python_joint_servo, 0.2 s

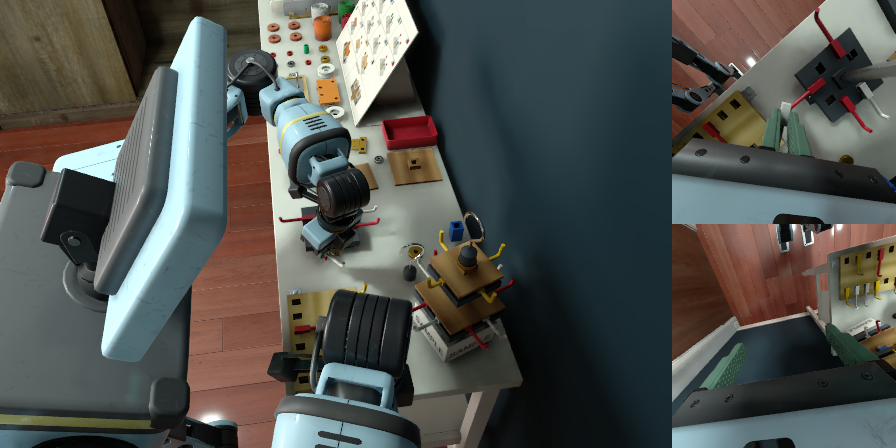R joints 154 44 -95 112 -55 100 -110, 388 -189 1182, 0 0 -100, 0 100 0, 110. L joints 125 52 -104 123 97 -97 17, 379 270 950, -18 23 -96, 80 60 0, 11. Torso joints 425. Base. Camera 342 -451 1837, 6 66 -75, 99 -13 -3
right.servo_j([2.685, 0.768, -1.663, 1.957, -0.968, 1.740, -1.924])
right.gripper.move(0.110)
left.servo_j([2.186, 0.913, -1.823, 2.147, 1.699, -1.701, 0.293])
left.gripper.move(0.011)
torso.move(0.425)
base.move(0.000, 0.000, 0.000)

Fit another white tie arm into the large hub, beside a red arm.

left.servo_j([2.198, 0.942, -1.835, 2.143, 1.640, -1.715, 0.095])
left.gripper.move(0.000)
